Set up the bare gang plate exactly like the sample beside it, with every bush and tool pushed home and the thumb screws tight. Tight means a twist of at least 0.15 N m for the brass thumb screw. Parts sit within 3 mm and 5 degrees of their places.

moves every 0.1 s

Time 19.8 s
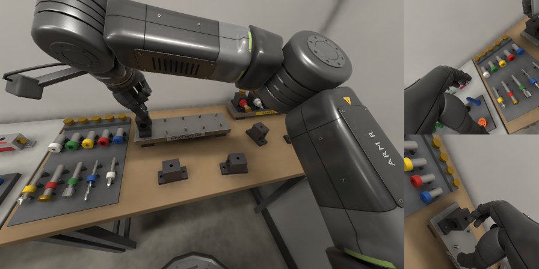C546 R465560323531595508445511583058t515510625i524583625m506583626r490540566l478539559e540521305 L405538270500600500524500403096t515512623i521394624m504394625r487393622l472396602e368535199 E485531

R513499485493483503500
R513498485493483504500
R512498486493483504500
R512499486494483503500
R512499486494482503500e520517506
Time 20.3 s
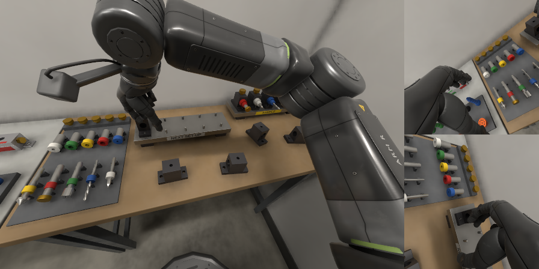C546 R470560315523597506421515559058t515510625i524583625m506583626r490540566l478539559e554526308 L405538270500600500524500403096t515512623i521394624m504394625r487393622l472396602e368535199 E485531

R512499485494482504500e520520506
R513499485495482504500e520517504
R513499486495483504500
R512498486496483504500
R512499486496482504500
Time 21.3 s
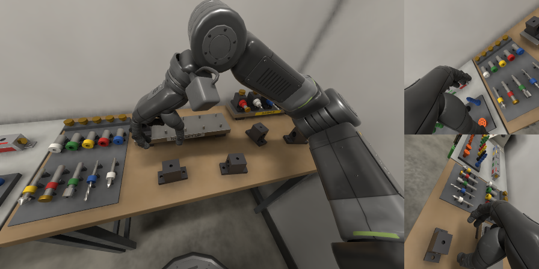C546 R482561300504600501400504493058t515510625i524583625m506583626r490540566l478539559e572544311 L405539270500600500524500403096t515512623i521394624m504394625r487393622l472396602e368535199 E485531

R512507486498483504500
R511515486499485503500
R508520490499491502500
R505521494499496501500e509513498
R503514498
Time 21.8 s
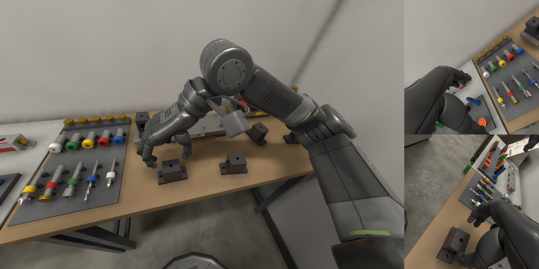C546 R485570295500600500403500475058t515510625i524583625m506583626r490540566l478539559e578553310 L405539270500600500524500403096t515512623i521394624m504394625r487393622l472396602e368535198 E485531

hold
hold
hold
R500507500
R499516500
R500519500
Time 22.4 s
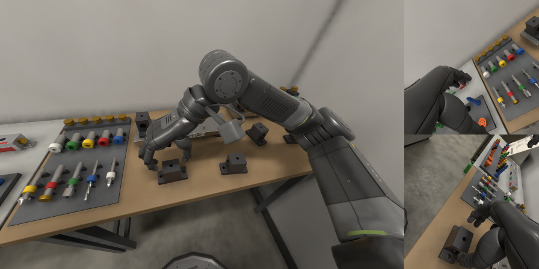C546 R485574295500600500403500475058t515510625i524583625m506583626r490540566l478539559e578556310 L405539270500600500524500403096t515512623i521394624m504394625r487393622l472396602e368535199 E485531

R501516500
R501509499
R501503499
hold
Rt500503500i500497500m500497500
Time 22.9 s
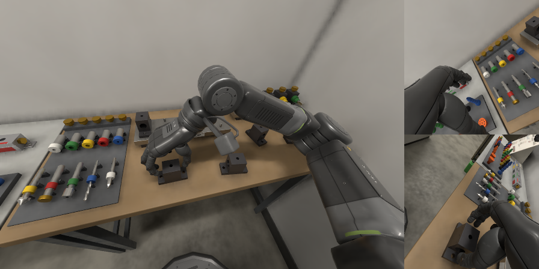C546 R485579295500600500403500475058t515510625i524583625m506583626r490540566l478539559e579559309 L405539270500600500524500403096t515512623i521394624m504394625r487393622l472396602e368535199 E485531

Rt500508500i500492500m500491500
Rt500512500i500488500m500487500
Rt500511500i500489500
Rt500499500i500494500
Rt501507498i499496499m500495498
Rt502525493i498488497m500487495r500500498l501501498
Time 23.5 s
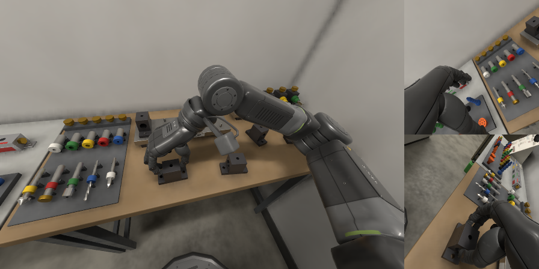C546 R485578295500600500403500475041t515517625i524573626m506573626r490540566l478539559e579559309 L405539270500600500524500403096t515512623i521394624m504394625r487393622l472396602e368535199 E485531

Rt504542485i497481494m500480491r500500497
Rt504545483i498479494m499479491l501501497
Ri498477493m499477491r500500497
Rt504542484i498478493m499478491r500500497l500500498
Rt504538486i497480494m499480492l500500498
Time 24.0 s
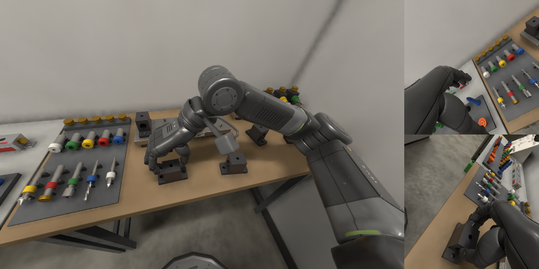C546 R485579295500600500403500475038t515519624i524572625m507572625r490540561l479540556e579559309 L405539270500600500524500403096t515512623i521394624m504394625r487393622l472396602e368535199 E485531

Rt503533490i498483496m499482494r500500497l500500498
R501497499t502527493i498486497m499486495l500501498
R501489500t502524494i499487497m500487496r500501497l500501498
R501478501t502522495i499488497m500488496l500501498
R499465507500501501500t502520496i499490498m500489497r500501498l500501498
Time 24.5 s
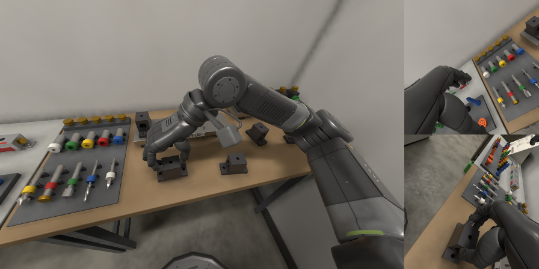C546 R485573296500600500403500475039t515518624i524572625m507572626r490541558l478541553e578557309 L405538270500600500524500403096t515512623i521394624m504394625r487393622l472396602e368535198 E485531

R497457514500503500500l500501498
R495465518500509500500t502523495i498490498r499501499
R496480518500515500500t502525494i498488497m499488496
R497491517500518500500t502526493m499487495r499501499
R497495515501519500500t502526493i499487497r500501499e504490499
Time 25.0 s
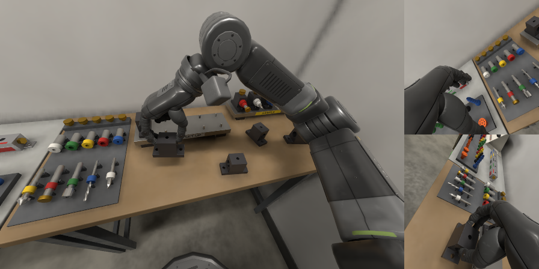C546 R482562306500600499400500498039t515518624i524572625m506572626r490542556l478542551e575549310 L405539270500600500524500403096t515512623i521394624m504394625r487393622l472396602e368535198 E485531

R497497514501519500500t502527493m499486495e503490499
R497497514500519501500t502528492e501492499
R497497514500519501500i498486496r500501500e501492499
R498497514501518500500m500486495
R498497514501518500500t502527493i499486497
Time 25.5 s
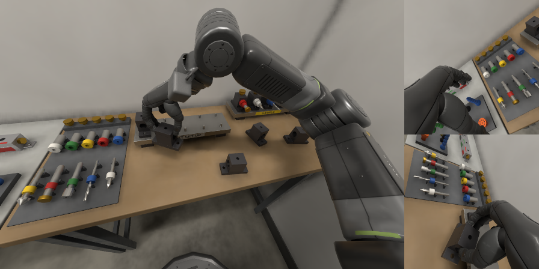C546 R480562314500600500406500533038t515519624i523572625m506572626r490543556l478542551e576544310 L405538270500600500524500403096t515512623i521394624m504394625r487393622l472396602e368535198 E485531

R497496514500519500500t502528493
R497497514500519500500
R497497514501518500500t501527493i498487497
R497496514501518500500t501525494i498488497m499487496
R497496514500519500500t501524494m499488496
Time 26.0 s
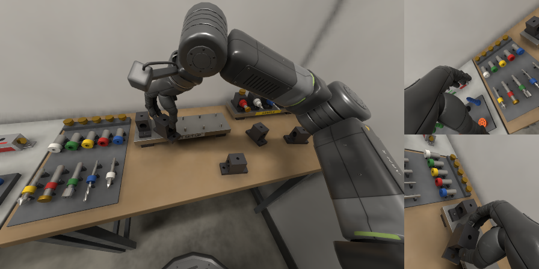C546 R478562322500600500423500564039t515518624i524572626m506572626r490543556l478542551e572540310 L405538270500600500524500403096t515512623i521394624m504394625r487393622l472396602e368535198 E485531

R497497514500519500500t501523494i499489497
R497497514501518500500t501523495m500488496
R497496514501518500500
R497497514500519500500t502526493i499488497m500487495
R497497514500519500500t502527493i499488497
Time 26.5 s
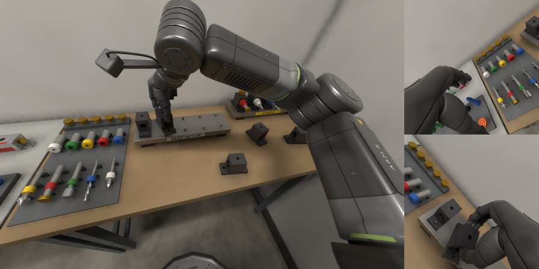C546 R476562330500600500450500587039t515518624i524572625m506572626r490543556l478542551e565537310 L405538270500600500524500403096t515512623i521394624m504394625r487393622l472396602e368535198 E485531

R498497514500518500500e486490499
R498496513501517500500t502528492i498487497m500486495
R498497511501515500500t502529492
R499501508500511500500
R500505504500507500500
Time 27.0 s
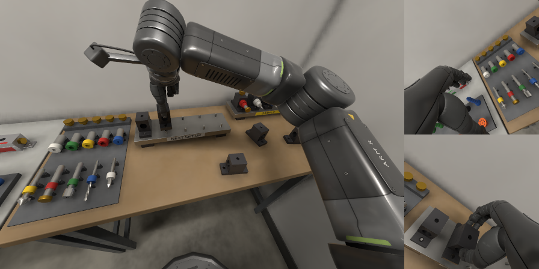C546 R474563337500600500475500597038t515519624i524572625m507572626r490543556l478542551e558534310 L405539270500600500524500403096t515512623i521394624m504394625r487393622l472396602e368535198 E485531

R501503501
R501499499t502527493m499486495
hold
hold
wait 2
R500498500t502526493i499488497m499487495
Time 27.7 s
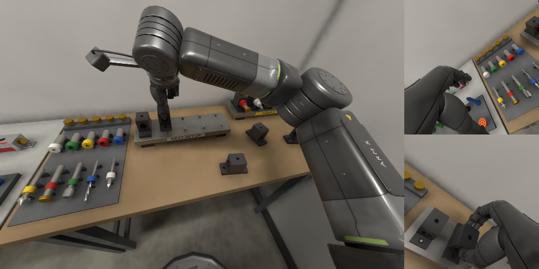C546 R474565337500600500476500597038t515518624i524572625m506572626r490543556l478542551e558534310 L405539270500600500524500403096t515512623i521394624m504394625r487393622l472396602e368535198 E485531

R499500500
R500502500
R501502499
R501503499
R501504499
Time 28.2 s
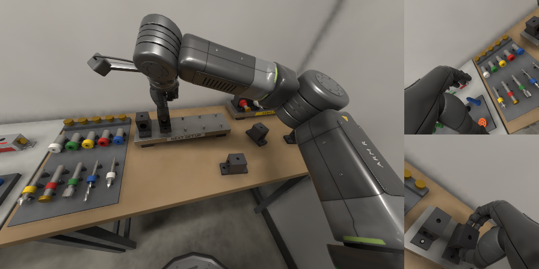C546 R473567337500600500476500597038t515518624i524572625m506572626r490543556l478542551e558536311 L405539270500600500524500403096t515512623i521394624m504394625r487393622l472396602e368535198 E485531

R501504499
R501505499t502521496i499490498m500490497
Rt500507499i500497499m500496499
Rt500499500i500501500m500501500
Rt500499500i500501500m500501500
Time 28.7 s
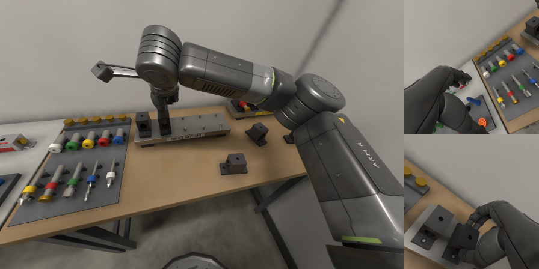C546 R473570337500600500476500597041t515517625i524573625m506573626r490543556l478542551e558537311 L405539270500600500524500403096t515512623i521394624m504394625r487393622l472396602e368535198 E485531

Rt500498500i500502500m500502500
Rt500498500i500502500m500502500
Rt500495500i500506500m500506500r500499501l500499501
Rt500494500i500508500m500508500r500500503
Rt500496500r500499504l501498505
Rm500503499r500499503l501499503
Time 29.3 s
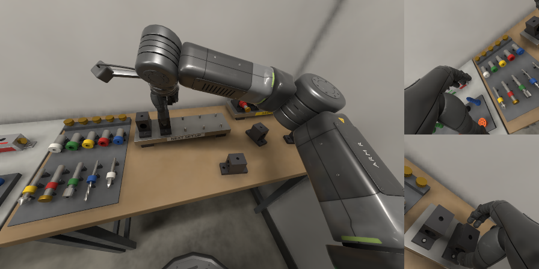C546 R473570337500600500476500597056t515511625i524582625m506582626r490542559l478540554e558537311 L405539270500600500524500403096t515512623i521394624m504394625r487393622l472396602e368535198 E485531

Rr500498506l501499506
hold
Rt500501500r500499505l500499504
Rr500500502l500500502
Rr500500502
R502497500r500500501
